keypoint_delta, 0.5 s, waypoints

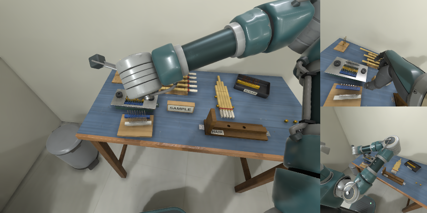R -51 325 368, -14 95 28, 28 -23 93, 55, tips 15 -1 124, 15 94 125, 6 44 74, -10 40 66, -21 39 60. Base. Head -8 50. Camera 516, 0 77 64, 100 0 0

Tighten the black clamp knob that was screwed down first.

R500501499499500500500500500t500500500i500500500m500499500r500500499l500500500 B500500500
